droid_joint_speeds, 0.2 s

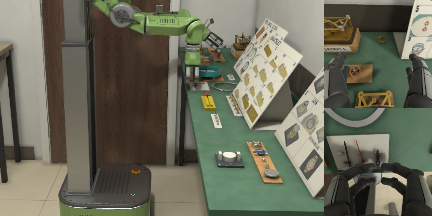R joints -3 -42 80 50 34 -107 127, 404 -182 24, 0 0 -100, 0 -100 0, 12, tips 19 -14 131, 18 14 131, -18 14 131, -18 -14 131. L joints 25 -26 51 67 46 -51 63, 591 328 95, 82 -3 -57, -4 -100 0, 126, tips 18 79 144, 18 -79 144, -18 -79 144, -18 79 144. Torso joints 792. Base. Camera 268 -2130 587, 0 94 -33, 100 0 2

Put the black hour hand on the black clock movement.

[-0.01, 0.06, -0.11, -0.05, -0.06, 0.13, -0.05, 0.90, 0.000, 0.000, 0.000, 0.000, 0.000, 0.000, 0.000, 0.000, 0.000, 0.000, 0.000, 0.000, 0.00, 0.00, 0.00, 0.00, 0.00, 0.00, 0.00, 0.00, 0.000, 0.000, 0.000, 0.000, 0.000, 0.000, 0.000, 0.000, 0.000, 0.000, 0.000, 0.000, 0.000, 0.000, 0.000, 0.00]
